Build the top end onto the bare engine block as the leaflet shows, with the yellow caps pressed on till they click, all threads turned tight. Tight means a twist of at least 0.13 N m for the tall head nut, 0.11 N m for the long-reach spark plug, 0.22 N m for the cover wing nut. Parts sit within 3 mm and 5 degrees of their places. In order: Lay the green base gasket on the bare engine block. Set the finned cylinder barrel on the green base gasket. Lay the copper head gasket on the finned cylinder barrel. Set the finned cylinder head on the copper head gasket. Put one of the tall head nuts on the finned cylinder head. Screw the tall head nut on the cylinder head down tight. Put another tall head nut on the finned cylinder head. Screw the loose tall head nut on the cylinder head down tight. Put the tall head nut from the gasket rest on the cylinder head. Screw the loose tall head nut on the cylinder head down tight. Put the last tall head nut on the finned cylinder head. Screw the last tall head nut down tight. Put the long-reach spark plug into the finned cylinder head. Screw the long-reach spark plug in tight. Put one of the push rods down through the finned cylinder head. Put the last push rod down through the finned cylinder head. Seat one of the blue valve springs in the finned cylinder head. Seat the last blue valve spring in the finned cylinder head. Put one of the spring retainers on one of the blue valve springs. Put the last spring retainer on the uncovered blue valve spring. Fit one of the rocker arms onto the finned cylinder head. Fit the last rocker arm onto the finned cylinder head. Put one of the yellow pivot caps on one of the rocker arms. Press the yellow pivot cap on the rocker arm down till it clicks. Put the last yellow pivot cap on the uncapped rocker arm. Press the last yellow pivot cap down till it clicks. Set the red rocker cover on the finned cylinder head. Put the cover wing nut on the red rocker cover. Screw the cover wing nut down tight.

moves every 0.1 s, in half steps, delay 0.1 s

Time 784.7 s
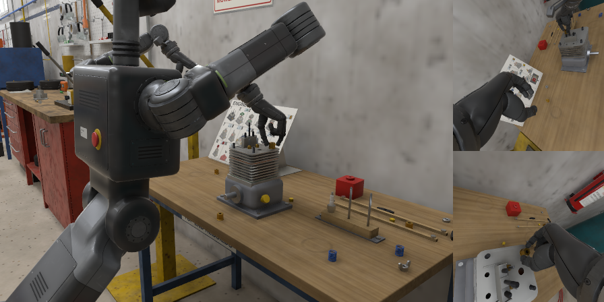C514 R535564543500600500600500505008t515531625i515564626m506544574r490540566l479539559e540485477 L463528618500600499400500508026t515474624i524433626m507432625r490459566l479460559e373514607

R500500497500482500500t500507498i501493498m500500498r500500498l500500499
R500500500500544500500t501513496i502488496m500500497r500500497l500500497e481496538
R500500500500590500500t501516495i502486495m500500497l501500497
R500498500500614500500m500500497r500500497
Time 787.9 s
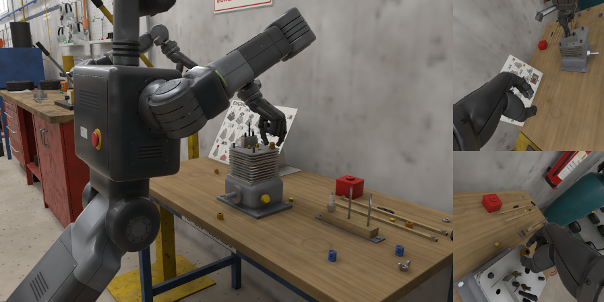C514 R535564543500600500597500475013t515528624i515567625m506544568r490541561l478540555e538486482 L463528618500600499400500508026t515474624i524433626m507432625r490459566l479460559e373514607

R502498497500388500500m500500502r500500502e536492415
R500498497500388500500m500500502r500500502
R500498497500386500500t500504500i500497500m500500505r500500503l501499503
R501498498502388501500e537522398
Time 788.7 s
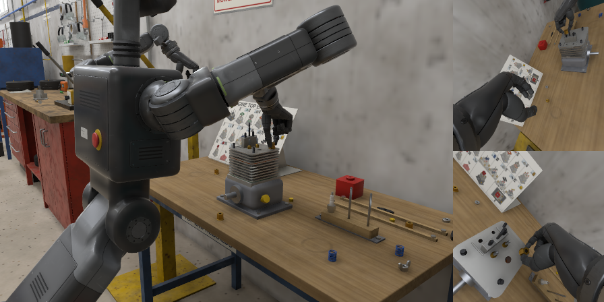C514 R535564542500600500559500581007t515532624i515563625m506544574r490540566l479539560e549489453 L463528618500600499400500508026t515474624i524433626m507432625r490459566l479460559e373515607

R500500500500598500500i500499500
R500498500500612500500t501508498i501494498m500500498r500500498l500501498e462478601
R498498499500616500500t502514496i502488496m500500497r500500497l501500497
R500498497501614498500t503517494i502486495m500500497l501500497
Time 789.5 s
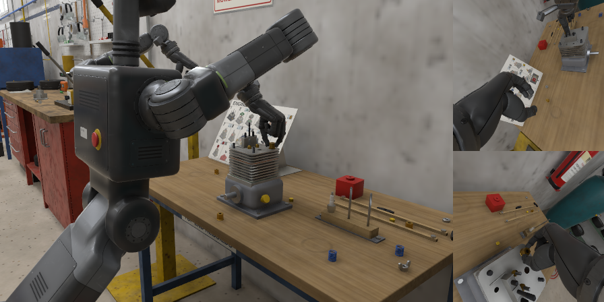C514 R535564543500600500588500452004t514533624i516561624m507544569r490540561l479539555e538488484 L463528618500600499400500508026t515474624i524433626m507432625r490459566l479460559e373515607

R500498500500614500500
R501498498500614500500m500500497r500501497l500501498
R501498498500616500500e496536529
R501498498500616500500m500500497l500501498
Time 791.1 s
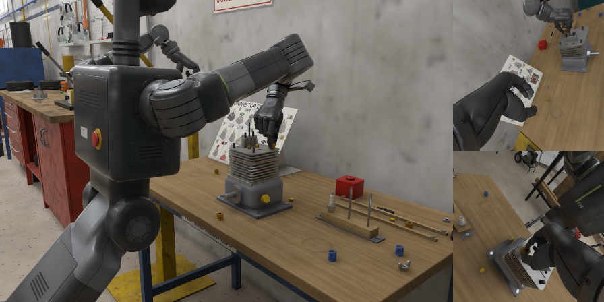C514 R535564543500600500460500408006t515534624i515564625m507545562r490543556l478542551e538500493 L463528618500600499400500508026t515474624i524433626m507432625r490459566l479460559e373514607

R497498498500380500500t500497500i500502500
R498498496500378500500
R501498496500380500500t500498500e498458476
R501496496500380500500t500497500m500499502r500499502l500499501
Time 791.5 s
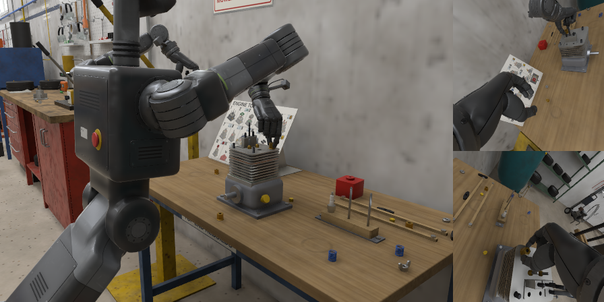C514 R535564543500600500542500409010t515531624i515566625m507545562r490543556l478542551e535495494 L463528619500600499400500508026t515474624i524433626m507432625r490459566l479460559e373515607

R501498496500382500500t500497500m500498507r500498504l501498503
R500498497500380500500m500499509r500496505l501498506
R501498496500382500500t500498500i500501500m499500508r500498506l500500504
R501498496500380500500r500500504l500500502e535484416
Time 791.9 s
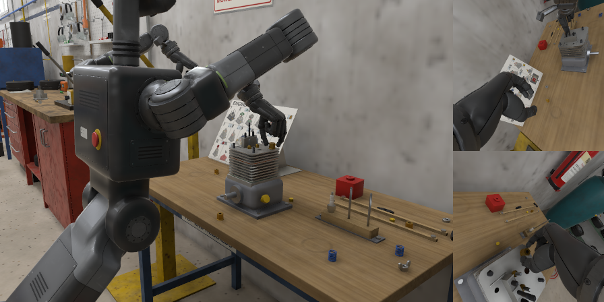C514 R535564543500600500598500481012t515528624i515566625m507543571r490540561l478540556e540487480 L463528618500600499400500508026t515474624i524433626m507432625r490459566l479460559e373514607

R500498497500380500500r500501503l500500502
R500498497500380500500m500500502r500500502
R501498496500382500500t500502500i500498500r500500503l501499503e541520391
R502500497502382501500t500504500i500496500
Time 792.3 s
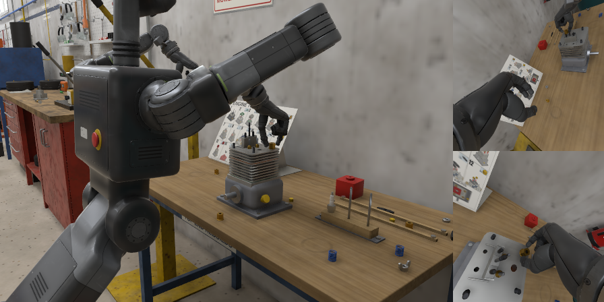C514 R535564543500600499585501552013t515527624i515567625m506543573r490540564l478540558e546487466 L463528618500600499400500508026t515474624i524433626m507432625r490459566l479460559e373515607

R502500497502390501500i500496500e517512418
R503500500502428501500t500503500i500496500
R503498500503474500500t500503500i500496500e496490485
R501502498502528501500t500499500i500499500
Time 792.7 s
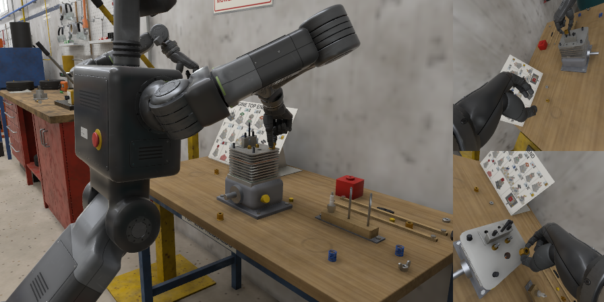C514 R535564543500600500538500593007t515531624i515563625m506543574r490540566l479539560e550489449 L463528618500600499400500508026t515474624i524433626m507432625r490459566l479460559e373515607

R500500497500570500500t501505499i501494498m500500499r500500499l500500499
R498498499499596502500t501511497i502489496m500500497r500500497l500500497
R498498499500606500500t501515495i502485494l501500497e465470594
R501498498500614500500m500500497r500500497
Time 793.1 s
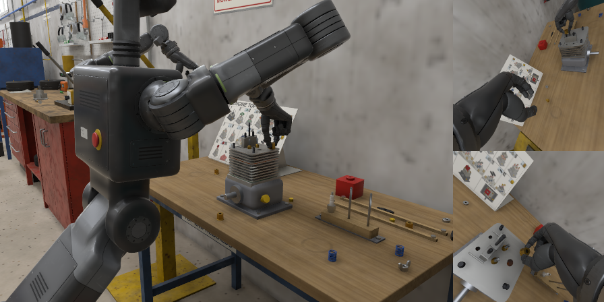C514 R535565543499600500577501564005t514532624i516560625m506544572r490540564l479539558e547486457 L463528619500600499400500508026t515474624i524433626m507432625r490459566l479460559e373515607

R501496498500616497500t503515495i502485495m500500497r500500497l501501497
R500496497498616499500m500500497e456498599
R498496499500616500500m500500497r500500497l500500498
R498498499500616500500i502486495m500500497r500500497l500500498
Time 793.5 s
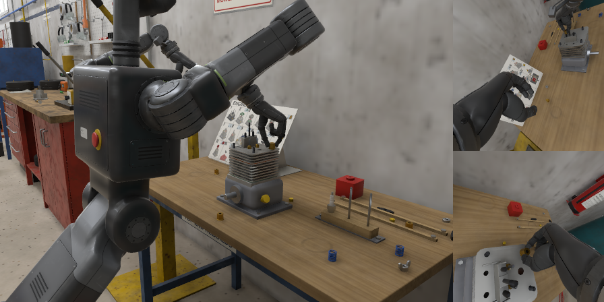C514 R535565543500600500599500489004t514532624i516560625m506544569r490540561l479540555e539483477 L463528619500600499400500508026t515474624i524433626m507432625r490459566l479460559e373515607

R500498500500616500500
R500498500500616500500m500500497r500501497l500501498e474530561
R500498500500616500500
R500496500499592502500
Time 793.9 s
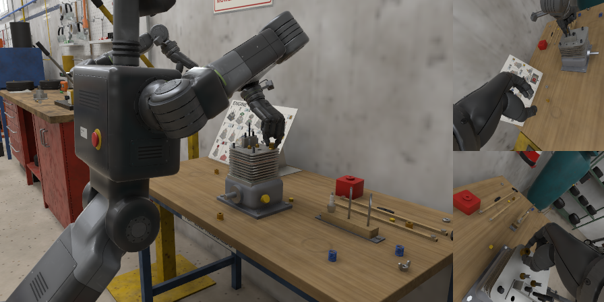C514 R535565543501600501561500421004t513533623i516560625m506544565r490541558l479540552e534488490 L463528618500600499400500508026t515474624i524433626m507432625r490459566l479460559e373514607

R500498500499550502500t505515496m500501498r499501499l500501499
hold
hold
Rr500501499l500501500
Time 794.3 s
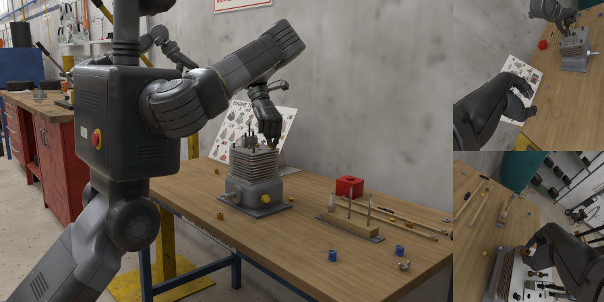C514 R535565543501600499534499406004t514533624i516560625m506545563r490542557l478541551e533492494 L463528618500600499400500508026t515474624i524433626m507432625r490459566l479460559e373514607

Rt504511496i502489496
R500496500t501504499i501496499
R501494498502494501500t500499500i500501500r500499500l500499500
R501494498502456501500t500498500
R500496497502414501500t500498500i500501500
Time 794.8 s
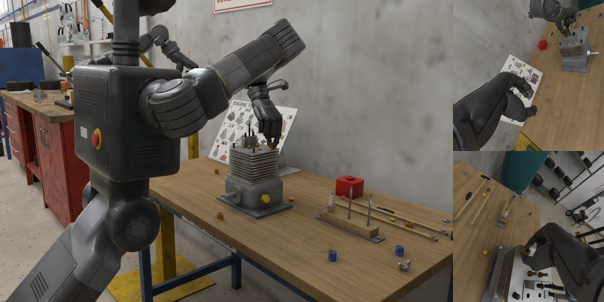C514 R535564543500600500538500407006t514532624i516563625m507545563r490542556l478541551e533492494 L463528619500600499400500508026t515474624i524433626m507432625r490459566l479460559e373514607

R498498496500392500500t500497500i500502500e506462462
R499498494500386500500t500497500i500503500
R501498496500386500500
R500496497500388500500t500498500m500500501r500500501l501500501
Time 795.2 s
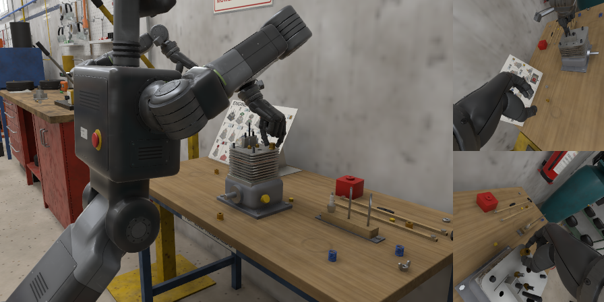C514 R535564543500600500591500458011t514529624i516565625m506545563r490541556l478541551e535486487 L463528618500600499400500508026t515474624i524433626m507432625r490459566l479460559e373515607

R501498496500388500500t501499500m500499505r500499502l500500503
R501498496500386500500t501499501m500500506r500499505l501499503e538494409
R502498497500386500500t501499501l501498506
R501498498502388501500i500501500m500501504
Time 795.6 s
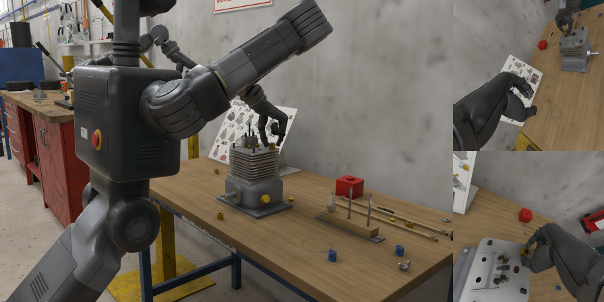C514 R535564543500600500593500536013t514528624i516566625m507544568r490540560l478540554e542483470 L463528618500600499400500508026t515474624i524433626m507432625r490459566l479460559e373515607

R501500498502388501500m500500502r500500502e536532405
R502498497502396501500m500500502r500500502l500500502e523522420
R504498498503430500500m500500502r500500502
R503500500t500503500i499498500m500499504r500500503l500500502e500498483
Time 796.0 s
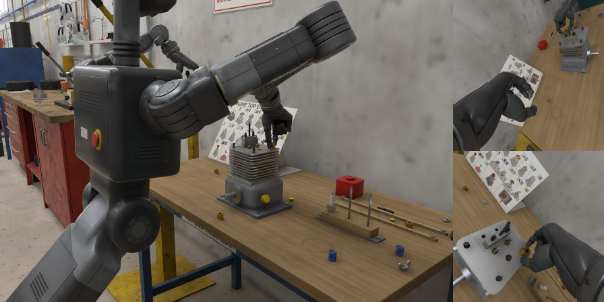C514 R535564542500600500544500590014t515527625i516567625m507545571r490540563l479539558e549488452 L463528618500600499400500508026t515474624i524433626m507432625r490459566l479460559e373515607

R501502498500496500500t501506500i500495500r500500503e498496499
Rt500506500
R501498498t500506500i500495500
Rt500501500i500495500
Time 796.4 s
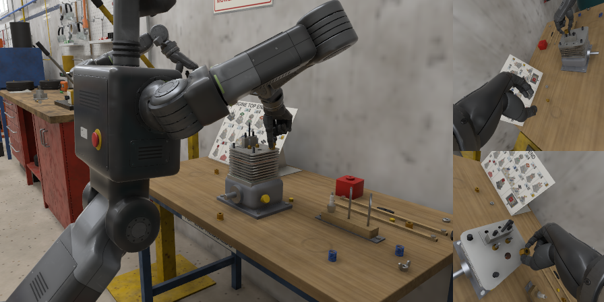C514 R535564543500600500538500592007t515531625i516563625m507544574r490540566l478539560e549488449 L463528619500600499400500508026t515474624i524433626m507432625r490459566l479460559e373515607

Rt500500499i500495500
Rt501509497i501493498
Rt502527490i504478490m500500498r500500498l501500498
Rt505541480i507465480m500500497r500500497l501500497
Rt506546474i509461475m500500497
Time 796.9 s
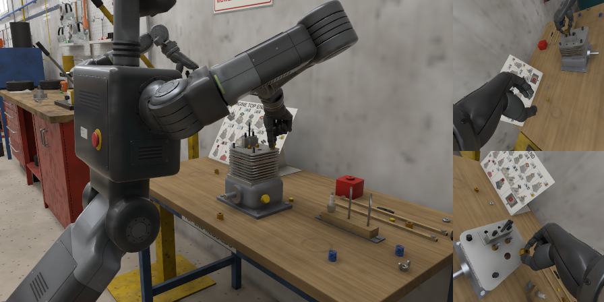C514 R535564543500600500539500592004t515532624i516559625m507544574r490540566l479539560e549488449 L463528618500600499400500508026t515474624i524433626m507432625r490459566l479460559e373515607

Rm500500497r500500497l501500497
Rt506544475m500500497r500500497
Rm500500497l501500497
Rm500500497r500500497
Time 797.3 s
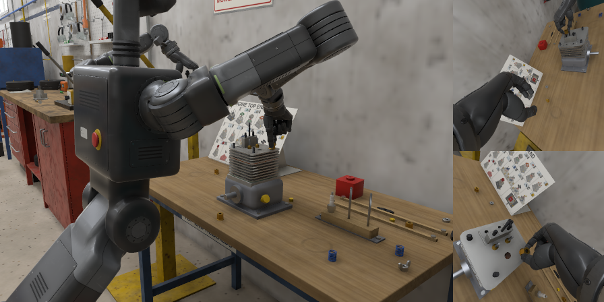C514 R535565543500600500539500592002t515534624i516559625m507544570r490540562l479539556e549488449 L463528618500600499400500508026t515474624i524433626m507432625r490459566l479460559e373515607

Rm500500497l500500498
hold
Rm500500497r500501498l500501498
hold
hold
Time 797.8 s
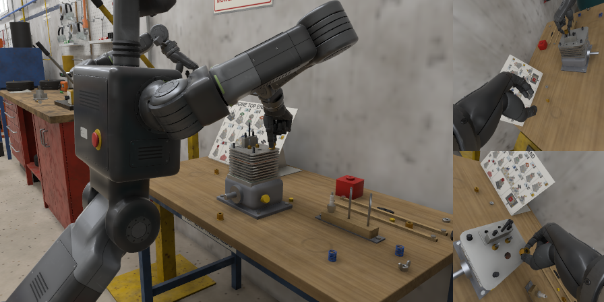C514 R535565543500600500539500592003t515534624i516559625m507544565r490540558l479540553e549488449 L463528618500600499400500508026t515474624i524433626m507432625r490459566l479460559e373515607

R501498498500510500500m500501498r499501499l500501499
R501498498500520500500
R501498498500524500500
R501498498500526500500r500501499l500501499
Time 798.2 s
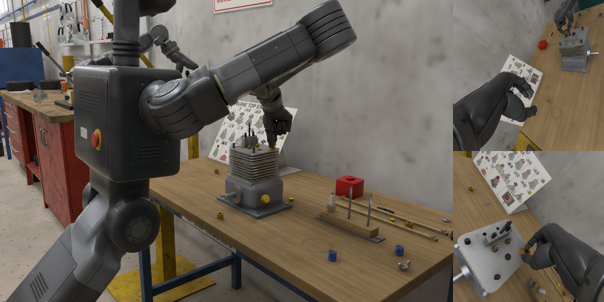C514 R535565543500600500547500588003t514534624i516559625m507545563r490541557l479541552e549487451 L463528618500600499400500508026t515474624i524433626m507432625r490459566l479460559e373515607

R501498498500526500500
R501498498500526500500
R502498497500526500500
R502498497500528500500
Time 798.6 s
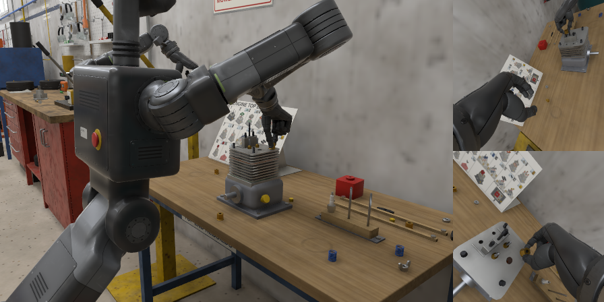C514 R535565543500600500561500579003t511534624i516559625m507545563r490542556l478542551e548486454 L463528618500600499400500508026t515474624i524433626m507432625r490459566l479460559e373515607

R502498497500528500500t512543475r500501499
R502498497500526500500
R504498495500526500500e486486525
R504498495500528500500t515544475i508462476
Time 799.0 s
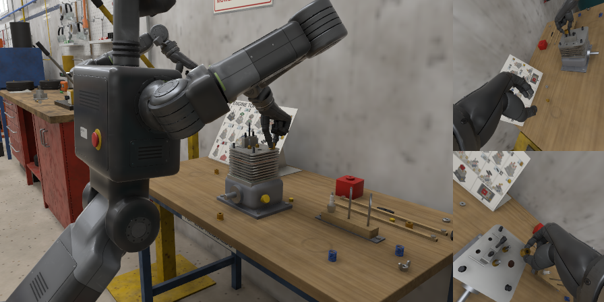C514 R535565543499600500575500566002t509535624i517558625m507545563r490543556l478542551e546485458 L463528618500600499400500508026t515474624i524433626m507432625r490459566l479460559e373515607

R501498496498528499500
R501498496498526499500
R501498496500526500500
R501498496500524500500
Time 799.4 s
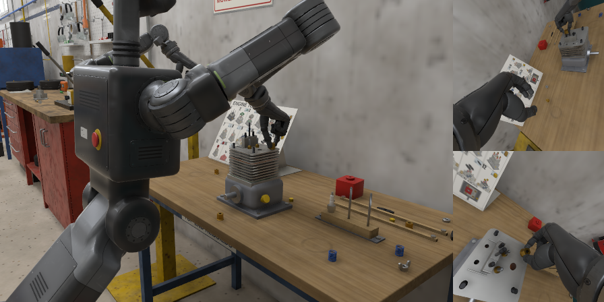C514 R535565543500600500586500551002t510535624i517558625m507545563r490543556l478542551e544483463 L463528619500600499400500508026t515474624i524433626m507432625r490459566l479460559e373515607

R501498496500516500500t515544474
R501498496500508500500
hold
Rt516544474
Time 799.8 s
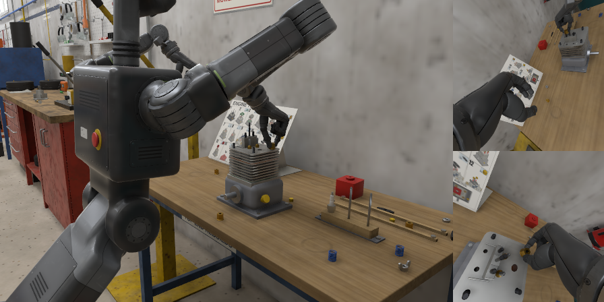C514 R535565543500600500590500543002t510534624i517558625m507545563r490543556l478542551e543482466 L463528619500600499400500508026t515474624i524433626m507432625r490459566l479460559e373515607

hold
hold
R500498497500508500500
R500498497500518500500
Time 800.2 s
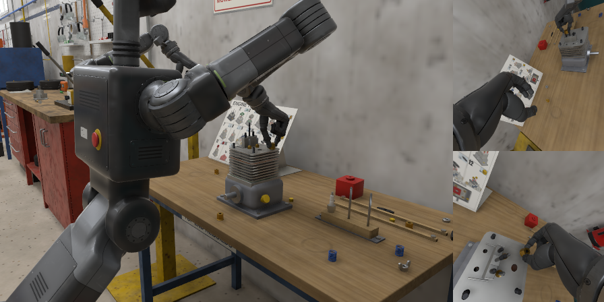C514 R535565543500600500591500543003t512534624i517559625m507545563r490543556l478542551e543482466 L463528618500600499400500508026t515474624i524433626m507432625r490459566l479460559e373515607

R498498499500524500500
R500498497500524500500t516544474i508462477
R500498497500522500500
R500498497500522500500
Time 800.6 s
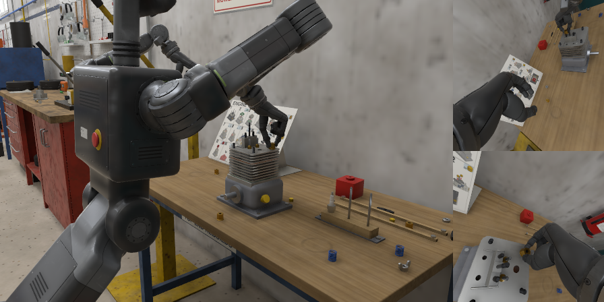C514 R535565543500600500596500528003t512534624i517559625m507545563r490543556l478542551e541482470 L463528618500600499400500508026t515474624i524433626m507432625r490459566l479460559e373515607

R498498499500524500500
R498498499500522500500
R498498499500514500500
Rt517544473
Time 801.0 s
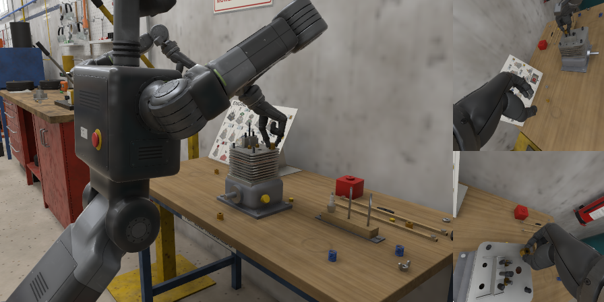C514 R535565543500600500599500513003t512534624i517559625m507545563r490543556l478542551e540482474 L463528618500600499400500508026t515474624i524433626m507432625r490459566l479460559e373515607

R500498497500502500500
hold
hold
R498498499500510500500
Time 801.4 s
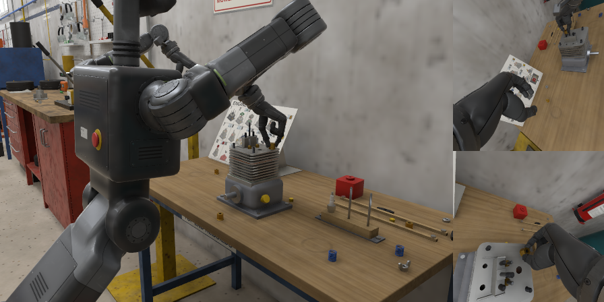C514 R535565543500600500599500512003t512535624i516559625m507545563r490543556l478542551e540482474 L463528618500600499400500508026t515474624i524433626m507432625r490459566l479460559e373515607

R498498499500518500500e499508514
R498498499500522500500e505520516
R498498499500522500500t518544473
R498498499500522500500
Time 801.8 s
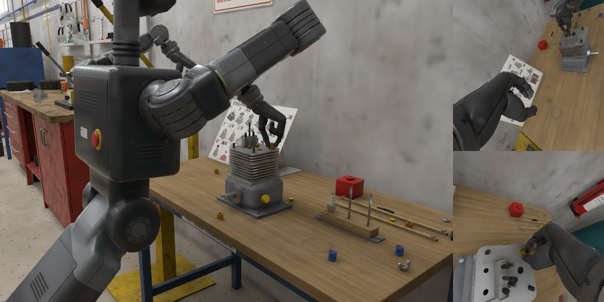C514 R535565543500600500600500501002t512535624i516559625m507545563r490543556l478542551e540484476 L463528618500600499400500508026t515474624i524433626m507432625r490459566l479460559e373514607

R500498500500524500500
R500498500500524500500
R498498499500524500500
R498498499502524501500
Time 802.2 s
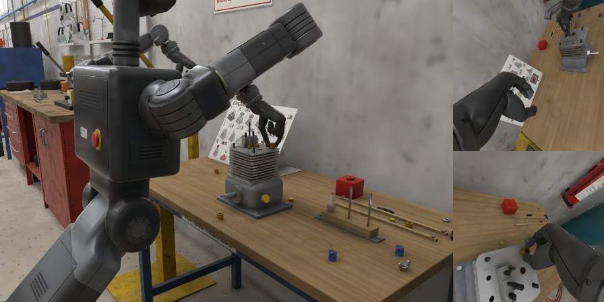C514 R534565543500600500599500486002t512535624i516560625m507545563r490543556l478542551e539485480 L463528618500600499400500508026t515474624i524433626m507432625r490459566l479460559e373515607

R501498498502522501500
R498498499500514500500
hold
hold
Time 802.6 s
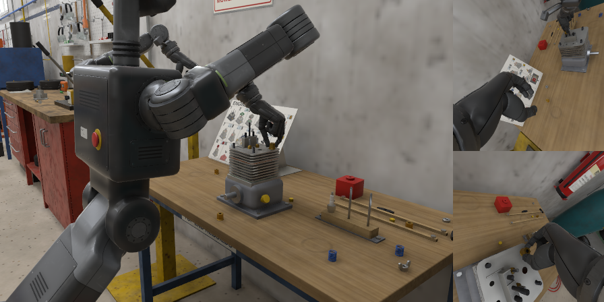C514 R534565543500600500597500474002t512535624i517560625m507545563r490543556l478542551e538486482 L463528618500600499400500508026t515474624i524433626m507432625r490459566l479460559e373515607

R500498500502510501500
R500498500502518501500
R498498499500522500500
R498498499500524500500
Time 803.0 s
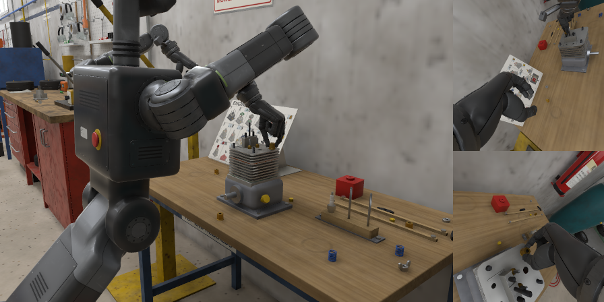C514 R534565543500600500595500468002t512535624i517560625m507545563r490543556l478542551e537486483 L463528618500600499400500508026t515474624i524433626m507432625r490459566l479460559e373515607

R498498499500524500500
R498496499500524500500
R498498499500522500500
R498498499502522501500
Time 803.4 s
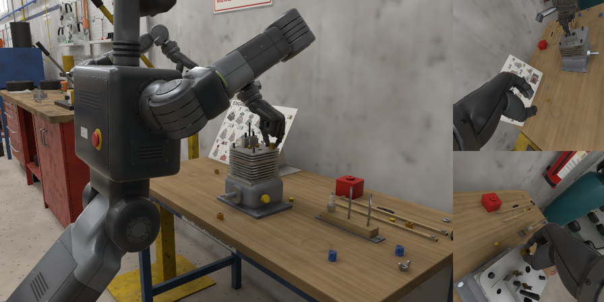C514 R535565543500600500588500452002t510535624i517560625m507545563r490543556l478542551e536487487 L463528618500600499400500508026t515474624i524433626m507432625r490459566l479460559e373515607

hold
hold
hold
R498496499500502500500t512524491i503478491
Rt500501500i500499500
